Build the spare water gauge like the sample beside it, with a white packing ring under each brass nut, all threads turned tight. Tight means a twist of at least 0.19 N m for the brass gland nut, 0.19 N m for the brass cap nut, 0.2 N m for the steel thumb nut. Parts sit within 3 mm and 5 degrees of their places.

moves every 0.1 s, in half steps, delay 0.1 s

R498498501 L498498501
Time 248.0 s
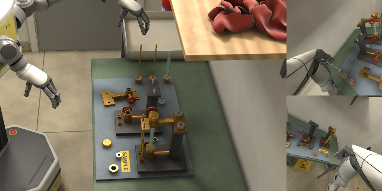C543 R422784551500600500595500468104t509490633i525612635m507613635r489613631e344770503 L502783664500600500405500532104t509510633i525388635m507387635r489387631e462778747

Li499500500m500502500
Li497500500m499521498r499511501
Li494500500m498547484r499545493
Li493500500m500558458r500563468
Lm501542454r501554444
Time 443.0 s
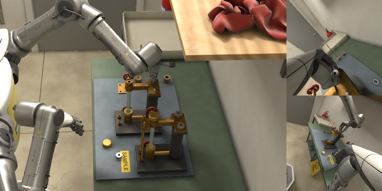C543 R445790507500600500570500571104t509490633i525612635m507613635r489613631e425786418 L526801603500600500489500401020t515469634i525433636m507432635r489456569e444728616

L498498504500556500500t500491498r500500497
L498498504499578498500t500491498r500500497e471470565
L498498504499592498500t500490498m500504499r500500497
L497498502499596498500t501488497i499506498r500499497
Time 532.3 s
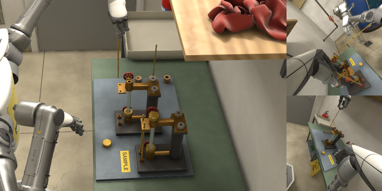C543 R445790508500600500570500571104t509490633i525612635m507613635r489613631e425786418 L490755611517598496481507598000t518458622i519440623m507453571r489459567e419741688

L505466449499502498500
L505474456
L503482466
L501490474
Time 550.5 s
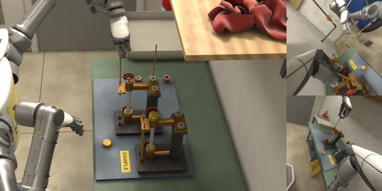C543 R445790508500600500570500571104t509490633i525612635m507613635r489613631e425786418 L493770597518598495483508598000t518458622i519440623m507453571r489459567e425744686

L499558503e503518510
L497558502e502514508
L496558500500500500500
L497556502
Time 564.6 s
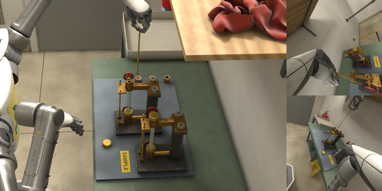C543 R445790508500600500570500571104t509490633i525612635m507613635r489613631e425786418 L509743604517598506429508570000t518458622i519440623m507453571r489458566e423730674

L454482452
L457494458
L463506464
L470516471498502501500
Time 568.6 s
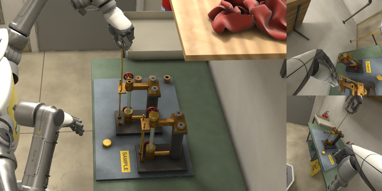C543 R445790508500600500570500571104t509490633i525612635m507613635r489613631e425786418 L494752588517598506430508571000t518458622i519440623m507453571r489458566e419726674

hold
hold
hold
hold
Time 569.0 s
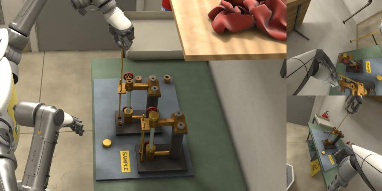C543 R445790508500600500570500571104t509490633i525612635m507613635r489613631e425786418 L494752588517598506430508571000t518458622i519440623m507453571r489458566e419726674

hold
hold
hold
hold
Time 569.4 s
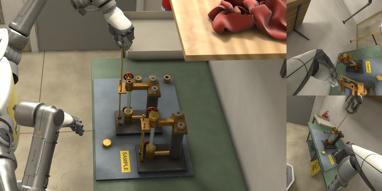C543 R445790508500600500570500571104t509490633i525612635m507613635r489613631e425786418 L494752588517598506430508571000t518458622i519440623m507453571r489458566e419726674

hold
hold
L495500503
L494500501
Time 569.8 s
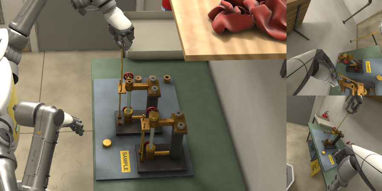C543 R445790507500600500570500571104t509490633i525612635m507613635r489613631e425786418 L494752588517598506430508571000t518458622i519440623m507453571r489458566e419726674

hold
L496500500
hold
L497502502
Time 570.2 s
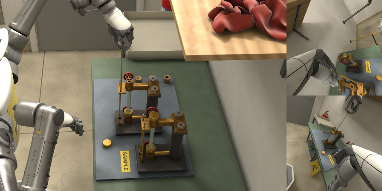C543 R445790507500600500570500571104t509490633i525612635m507613635r489613631e425786418 L494752588517598506430508571000t518458622i519440623m507453571r489458566e419726674

L497504502
L497504502
L497504502
hold
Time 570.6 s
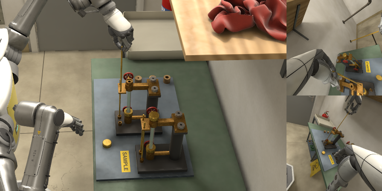C543 R445790508500600500570500571104t509490633i525612635m507613635r489613631e425786418 L494753588517598506430508571000t518458622i519440623m507453571r489458566e419727674

L497500502
hold
hold
hold
L498504504
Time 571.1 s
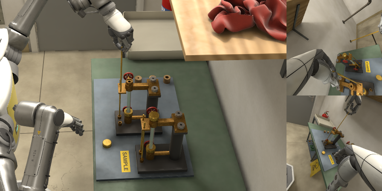C543 R445790508500600500570500571104t509490633i525612635m507613635r489613631e425786418 L494754588517598506430508571000t518458622i519440623m507453571r489458566e419727674

L498510504
L497514502
L497514502
L497514502
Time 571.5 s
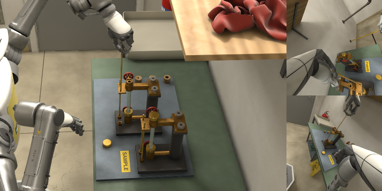C543 R445790508500600500570500571104t509490633i525612635m507613635r489613631e425786418 L494757588517598506430508571000t518458622i519440623m507453571r489458566e420728675

L497512502
hold
hold
hold
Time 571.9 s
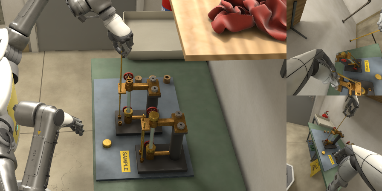C543 R445790508500600500570500571104t509490633i525612635m507613635r489613631e425786418 L494759588517598506430508571000t518458622i519440623m507453571r489458566e420728676

L497508502
L495522503
L497534502501500497500
L497542502e501508506
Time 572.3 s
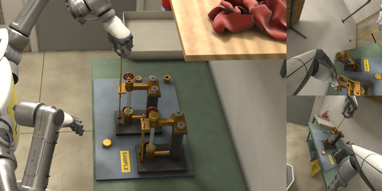C543 R445790507500600500570500571104t509490633i525612635m507613635r489613631e425786418 L494762588517598506430508571000t518458622i519440623m507453571r489458566e420729676

L497550502e502510508
L497554502
L498558504
L498558504
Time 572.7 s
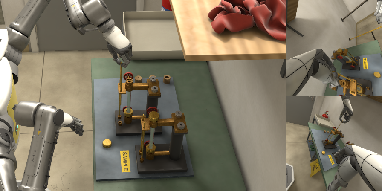C543 R445790507500600500570500571104t509490633i525612635m507613635r489613631e425786418 L494774588518598506430508571000t518458622i519440623m507453571r489458566e421731678

L497560502
L498558501e513518506
L497556502
L497552502
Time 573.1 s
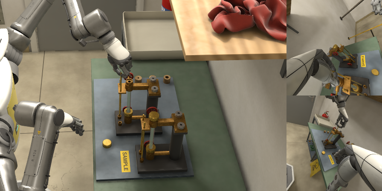C543 R445790508500600500570500571104t509490633i525612635m507613635r489613631e425786418 L494787588518598506430508571000t518458622i519440623m507453571r489458566e423736680

L497542502
L498530501
L498520501
L497514502
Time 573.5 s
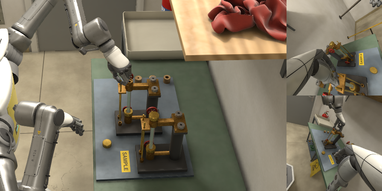C543 R445790508500600500570500571104t509490633i525612635m507613635r489613631e425786418 L494796588518598506430508571000t518458622i519440623m507453571r489458566e426740682

L497508502
hold
hold
hold
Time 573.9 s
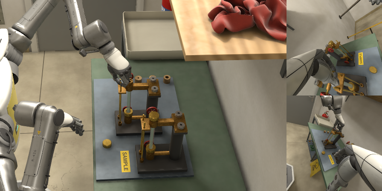C543 R445790508500600500570500571104t509490633i525612635m507613635r489613631e425786418 L494797588518598506430508571000t518458622i519440623m507453571r489458566e427741682

L497502502
L497506502
L498508501
L498508501
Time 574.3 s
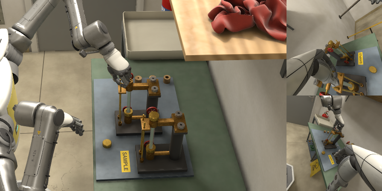C543 R445790508500600500570500571104t509490633i525612635m507613635r489613631e425786418 L494798588518598506430508571000t518458622i519440623m507453571r489458566e427741682

L497508502
L497510502
L497510502
L497510502
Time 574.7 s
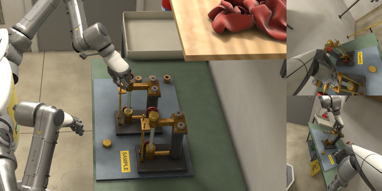C543 R445790508500600500570500571104t509490633i525612635m507613635r489613631e425786418 L494801588518598506430508571000t518458622i519440623m507453571r489458566e428742682

hold
L498500501
hold
hold
Lt501496499i501504498r500501501
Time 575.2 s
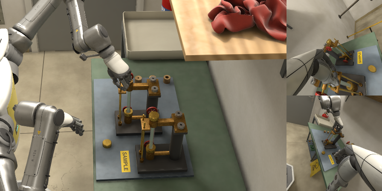C543 R445790508500600500570500571104t509490633i525612635m507613635r489613631e425786418 L494802588518598506430508571000t518458622i519440623m507453571r489458566e428743682

Lt500499499i500502499r500501500
Lt500501500i500499500r500499500
Lr500499499
Lt500501500i500499500
Li500499500
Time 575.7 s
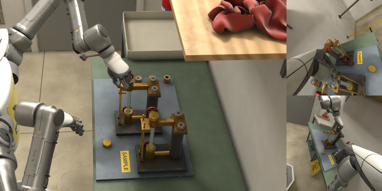C543 R445790508500600500570500571104t509490633i525612635m507613635r489613631e425786418 L494802588518598506430508571000t518460622i519439624m507453571r489458566e428743682

Lt500503500i500497500
Lt499505500i499495500m500500502r500500502
Lm500500505r500499504
Lm500500507r500499504
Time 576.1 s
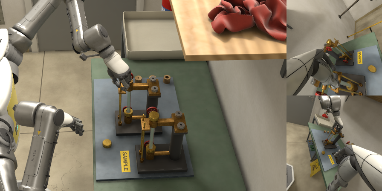C543 R445790508500600500570500571104t509490633i525612635m507613635r489613631e425786418 L494802588518598506430508571003t517463622i519435624m507453572r489458566e428743682

L497498502i500499500r500499503
L497488502r500500502e495490496
L497476502m500499502
L497462502r500500501
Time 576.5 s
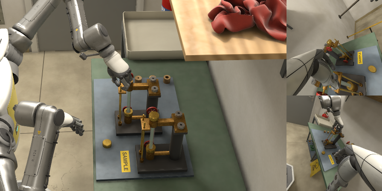C543 R445790508500600500570500571104t509490633i525612635m507613635r489613631e425786418 L494800588518598506430508571006t517465622i518433624m507453578r489457570e428742682

L497454502
L498458501m500500501
L498468501
L499482503
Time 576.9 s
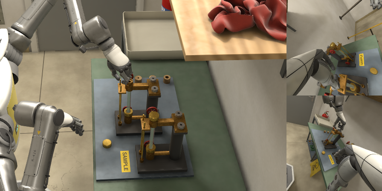C543 R445790507500600500570500571104t509490633i525612635m507613635r489613631e425786418 L494791587518598506430508571006t517465622i518433624m507453580r489457571e425738681

L498492504
hold
hold
B500501499
B504504489
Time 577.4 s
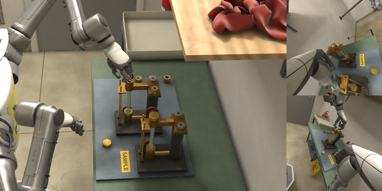C543 R445790508500600500570500571104t509490633i525612635m507613635r489613631e425786418 L494791588518598506430508571006t517465622i518433624m507453580r489457571e425738681

B511511472
B519518456
L503502505 B524523445
B525523442
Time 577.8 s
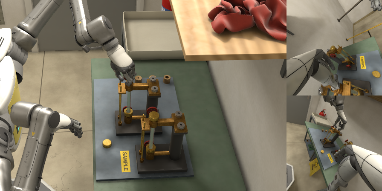C543 R444790505500600500576500565104t509490633i525612635m507613635r489613631e417786418 L498790582518598505435508576006t517465622i518433624m507453580r489457571e437738681

B522521448
B516516461
B508509478
hold
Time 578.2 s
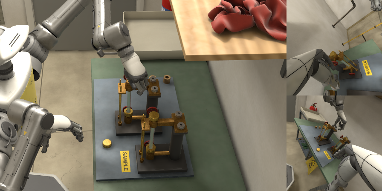C543 R444790504500600500585500553104t509490633i525612635m507613635r489613631e403786421 L510791571518598502448508585006t517465622i518433624m507453580r489457571e463738677

hold
hold
hold
hold
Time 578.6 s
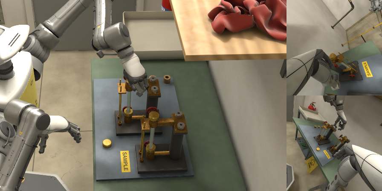C543 R442790503500600500585500552104t509490633i525612635m507613635r489613631e402786421 L509790569519598502449508586006t517465622i518433624m507453580r489457571e465738677

hold
hold
hold
hold
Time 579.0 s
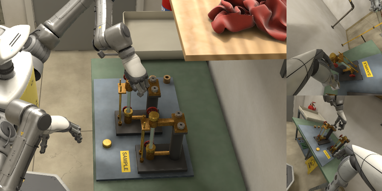C543 R443790503500600500585500552104t509490633i525612635m507613635r489613631e402786421 L509791569518598502449508585006t517465622i518433624m507453580r489457571e465738677

L500498504500502500500
L513498511499510503500t499504500i499497500
L532500519500520504500t499507500i499493500
L558500533501534506500t499509500i499491500
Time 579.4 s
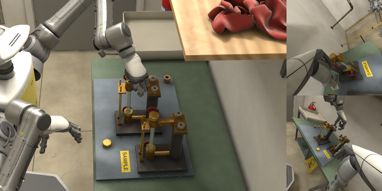C543 R443790503500600500585500552104t509490633i525612635m507613635r489613631e402786421 L510790570518598501452508587007t517466622i518433624m507453580r489457571e465739677

L583500545501550509500
L599508552502560511500
L602520552504564511500
L598536550506564510500
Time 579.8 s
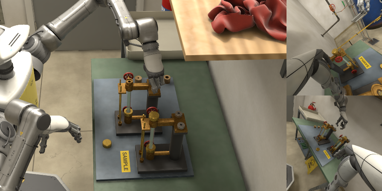C543 R443790503500600500585500552104t509490633i525612635m507613635r489613631e402786421 L527791579511599497483505598020t516474622i517424624m507453580r489457571e472750678

L590552545507560508500
L576574537506552506500e561566414
L562592531507542505500e549560417
L542606524506528503500e538558437
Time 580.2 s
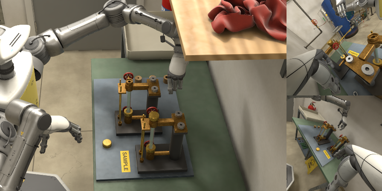C543 R443790503500600500585500552104t509490633i525612635m507613635r489613631e402786421 L547803588502600497527503596020t516475622i517424624m507453580r489457571e487766664

L525614516505518501500
L512618509503510498500
L503616505e512558497
L499608503
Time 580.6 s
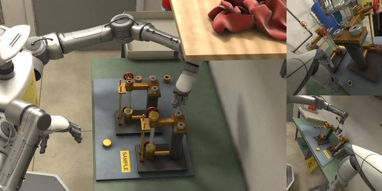C543 R443790503500600500585500552104t509490633i525612635m507613635r489613631e402786421 L554828592500600499542501591020t516475622i517424624m507453580r489457571e493779656

L498594504502500499500
L497570502
L498544501
L498518501
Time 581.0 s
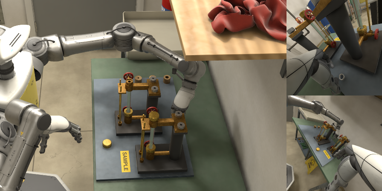C543 R443790503500600500585500552104t509490633i525612635m507613635r489613631e402786421 L554849592500600500542500591020t516475622i517424624m507453580r489457571e494790657

L497504502
hold
hold
L497512502
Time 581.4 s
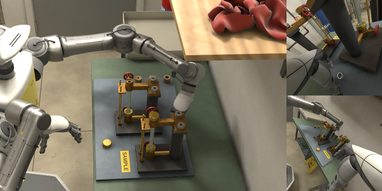C543 R443790503500600500585500552104t509490633i525612635m507613635r489613631e402786421 L554851592500600500542500591020t516475622i517424624m507453580r489457571e494791657

L497524502
L497532502e502516492
L498532504e504512491
L497528502
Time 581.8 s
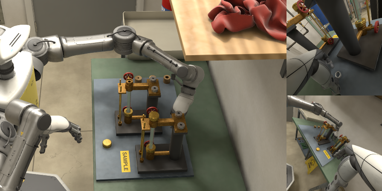C543 R443790503500600500585500552104t509490633i525612635m507613635r489613631e402786421 L554856592500600500542500591020t516475622i517424624m507453580r489457571e494794657

L497524502
hold
L498506504
hold
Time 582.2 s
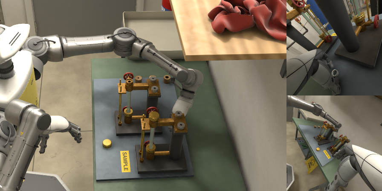C543 R443790503500600500585500552104t509490633i525612635m507613635r489613631e402786421 L554860592500600500542500591020t516475622i517424623m507453580r489457571e494795656

hold
Lt501496500i500503501
Lt501495500i500504501
Lt501495500
Lt501495500i501505500
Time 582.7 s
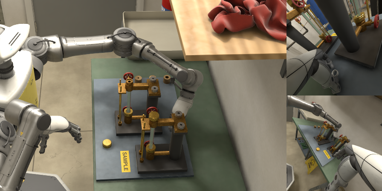C543 R443790503500600500585500552104t509490633i525612635m507613635r489613631e402786421 L554860591500600499542500591016t516471622i517425623m507453580r489457571e494796656

Lt501495500
Li501504500
Lt501496500i500504501
Lt501496500
Lt500501500i500499501
